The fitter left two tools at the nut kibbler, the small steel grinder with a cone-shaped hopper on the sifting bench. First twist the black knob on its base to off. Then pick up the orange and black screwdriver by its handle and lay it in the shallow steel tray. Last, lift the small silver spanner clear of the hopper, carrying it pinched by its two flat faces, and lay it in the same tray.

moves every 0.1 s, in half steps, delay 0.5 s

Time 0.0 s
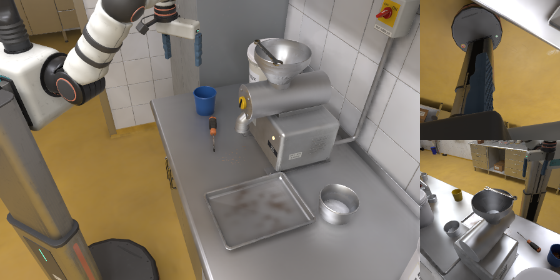C541 R467623491500600500588500453096e454557427

R496500502
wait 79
R502500499503504501500
R507504501505508502500
R514510502512516506500
R520516504515522508500
R522520505518524509500
R521522507519526511500
R517522512519528513500
R517522516518526514500
R516524519515526513500
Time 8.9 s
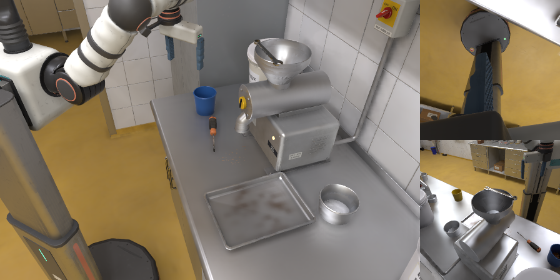C541 R470624491497600507584506445096e458560424

R515524522517528512500
R514524524518526514500
R515522526516526515500
R515522526516526515500
R514520529516526515500
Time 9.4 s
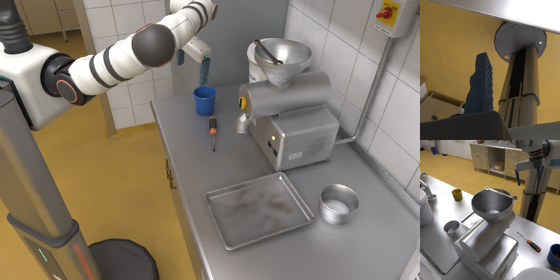C541 R476631494489596526566527429096e469576415

R517518532516528515500
R521518530516528515500
R520518528517528516500
R520518528517528516500
R520518528516526515500
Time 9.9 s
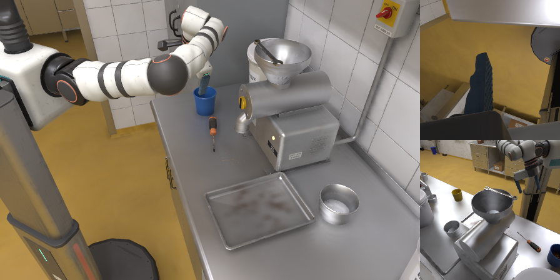C541 R481637501485588545541547422096e475592412

R520518528514526515500
R519518526515528517500
R519518526517528516500
R519518526516526515500
R520518524516526515500
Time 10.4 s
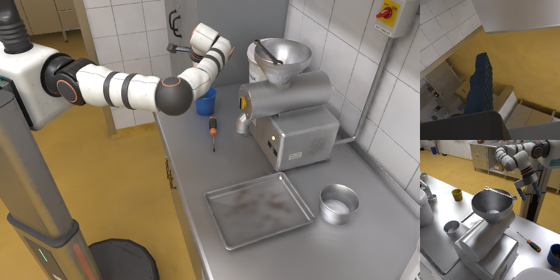C541 R487643509486577562511564424096e477605411

R519516522517526516500e494516496
R518514518517526516500e497506495
R519514515519526515500
R519514515519526515500
R520514515519526515500
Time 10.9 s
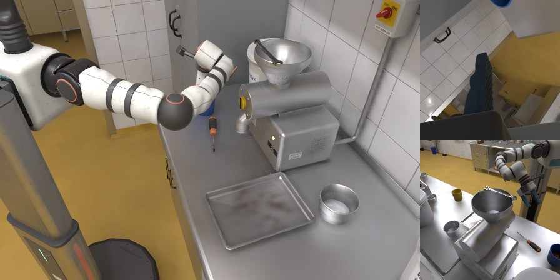C541 R493648515493565576481574435096e476616411

R520514515519524517500
R519514513519524517500
R519514511517526516500
R518514509517526516500
R518512509519524517500
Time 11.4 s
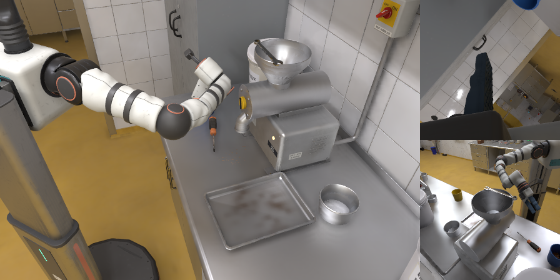C541 R499653520504550587455579457096e475623410

R515512508521522516500
R514512506521522516500
R513512505519524517500
R511510504521524516500
R510510502520522515500
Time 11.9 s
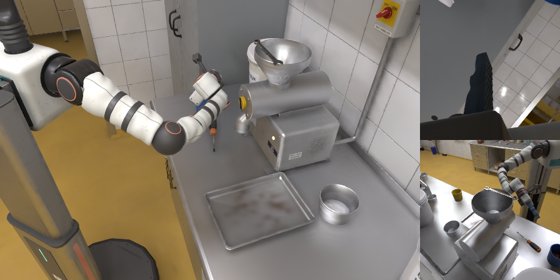C541 R505657523519535592435575485096e471636411

R508512498520522515500
R507510497523524516500
R507510497523524516500
R508510494520524515500
R507510492520524515500
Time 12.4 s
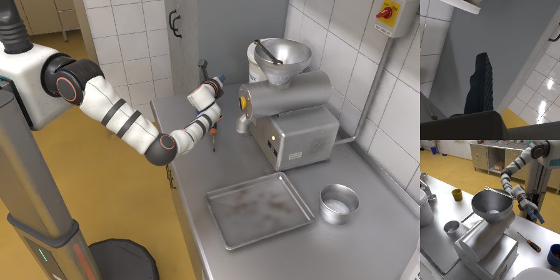C541 R510660524535520592424563515096e464648414

R508512489520524515500
R507514488519524517500
R509516487519524517500
R509518487521522516500
R509520487521522516500
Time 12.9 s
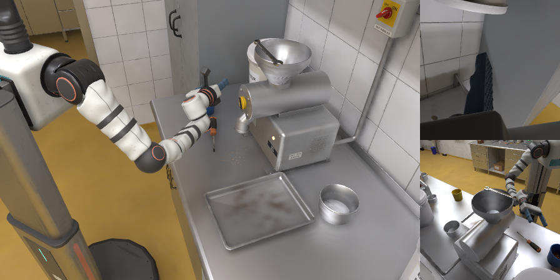C541 R513664523553507584423545545096e456658417

R511522486521522516500
R509520487523520516500
R507520488523518516500
R508520489524518517500
R506520490525516515500
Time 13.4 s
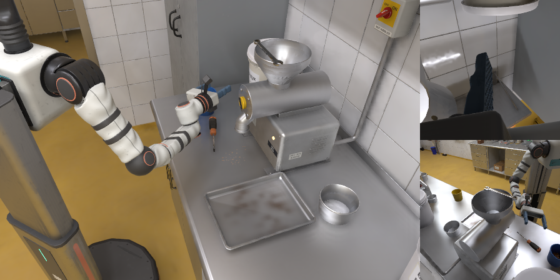C541 R516669519570502571430522568096e447665421

R503520492524516513500
R502518495521514512500
R500514496516510510500
R498506496512506506500
R497502499
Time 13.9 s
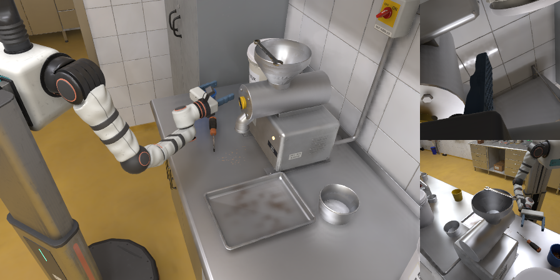C541 R520675515582499557443494582096e442669427

hold
hold
hold
hold
hold
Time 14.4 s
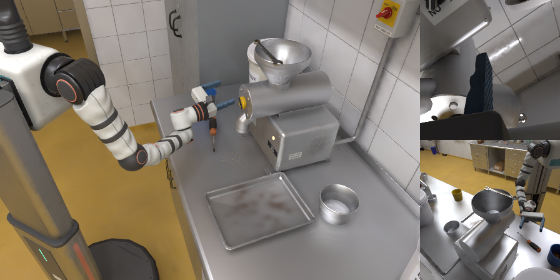C541 R520679514588498548453476585096e439671431

R496498500
hold
hold
hold
hold
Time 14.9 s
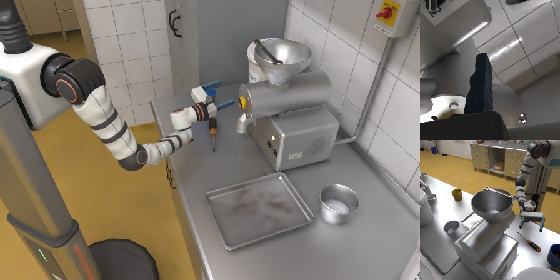C541 R520679514588498548453476585096e439671431

hold
R498498501
hold
hold
hold
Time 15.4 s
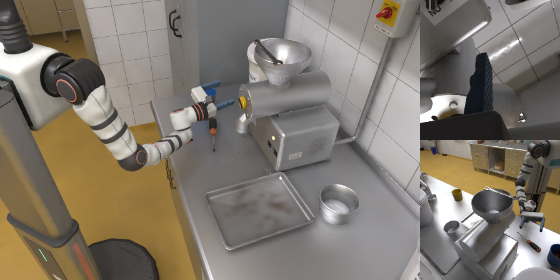C541 R520679514588498548453476585096e439671431

hold
hold
hold
hold
hold
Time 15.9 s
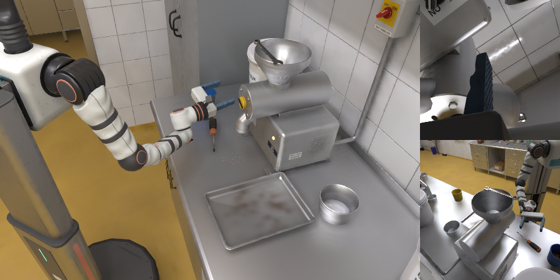C541 R520678514588498548453476585096e439671431

hold
hold
hold
hold
hold
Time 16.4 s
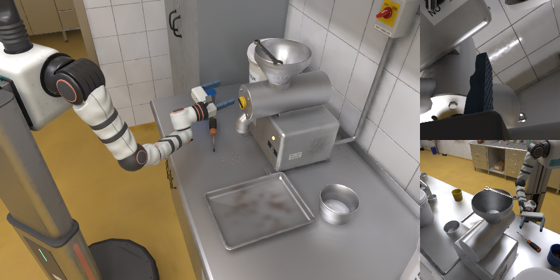C541 R520678514588498548453476585096e439671431

hold
hold
hold
hold
hold
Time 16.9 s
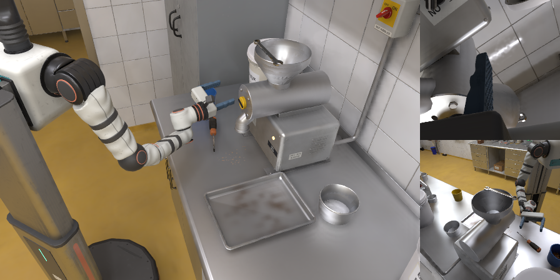C541 R520678514588498548453476585096e439671431

hold
hold
hold
hold
hold
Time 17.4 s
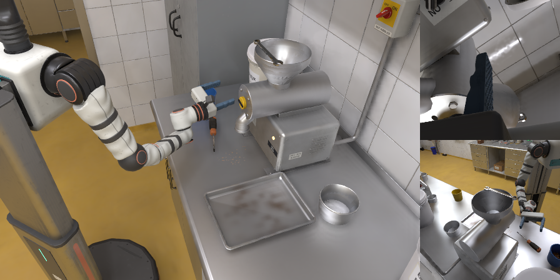C541 R520678514588498548453476585096e439671431

hold
hold
hold
hold
hold
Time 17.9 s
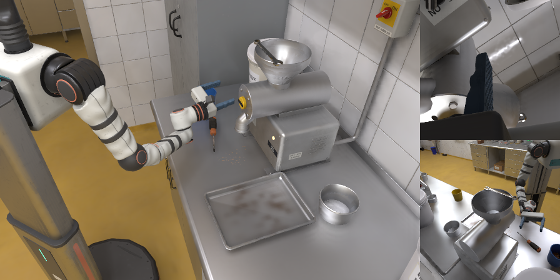C541 R520678514588498548453476585096e439671431

hold
hold
hold
hold
hold
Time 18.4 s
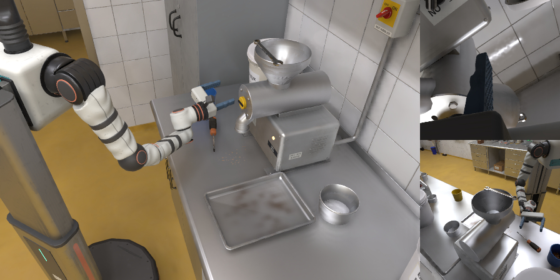C541 R520678514588498548453476585096e439671431

hold
hold
hold
hold
hold
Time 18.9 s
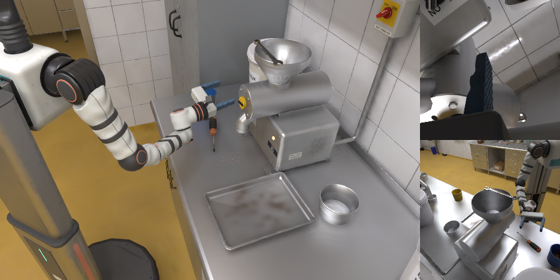C541 R520678514588498548453476585096e439671431

hold
hold
hold
hold
hold
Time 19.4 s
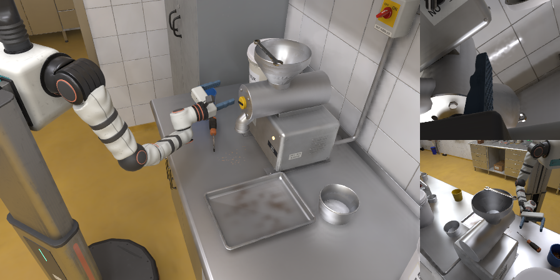C541 R520678514588498548453476585096e439671431

R498502501
R498514501e500514500
R497528499e500532500
R497538499e500542500
R498536501e500538500
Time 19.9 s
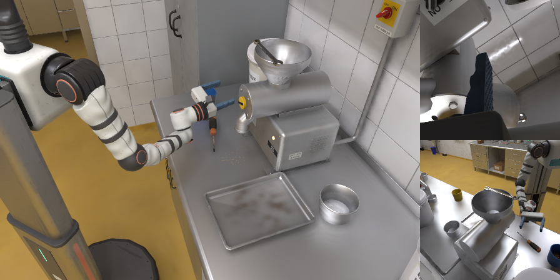C541 R520678514588498548453476585096e439671431

R498524501e501526502
hold
hold
hold
hold
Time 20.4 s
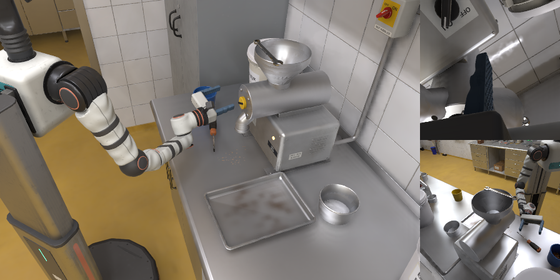C541 R520686514588498548453476585096e439677431

hold
R498500501
hold
hold
hold
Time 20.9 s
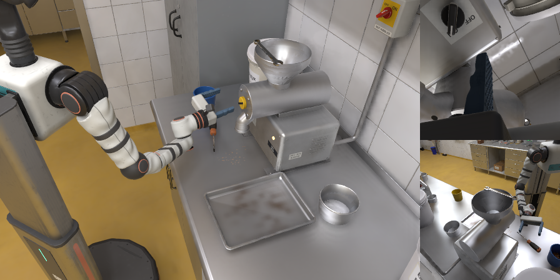C541 R520688514588498548453476585096e439680431

hold
hold
R504502498506504504462
R510506497514506506460
R514510498522508509460
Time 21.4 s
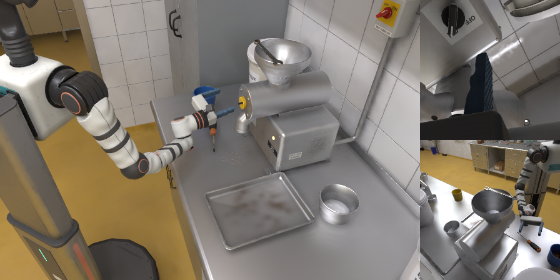C541 R520688514588498548453476585096e439680431

R516514497526512512500
R518516496528512513460
R518516496528512513478
R517520494528514511500
R514526493529514510500
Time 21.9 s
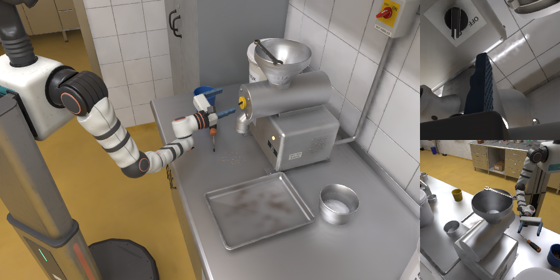C541 R522689514589497545456468584088e439680432

R514536491529512508500
R514540493524512504500
R523524502515512499500
R532508511508512494496
R531500514504510494500
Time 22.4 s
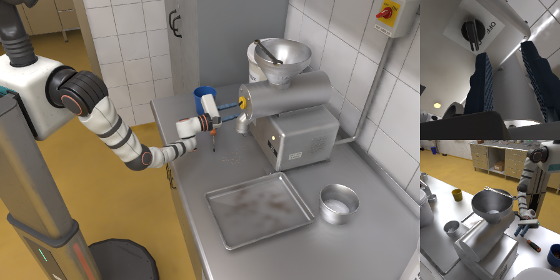C541 R527694512594497533472441576034e440680440

R524498513502506495494
R515496508
R508496503499502498500
hold
hold
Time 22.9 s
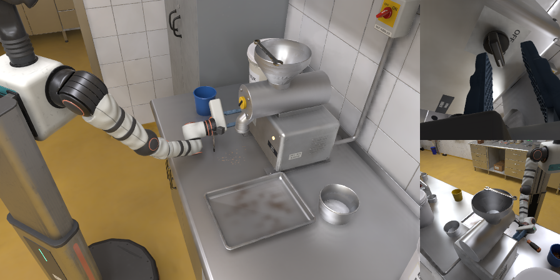C541 R534701513597491521479429568034e445676452

hold
R497498499500500500472
hold
hold
hold
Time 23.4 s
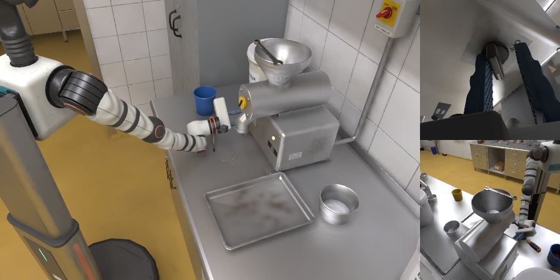C541 R538700514598489519479430568028e450669461

hold
R497500499
hold
hold
hold
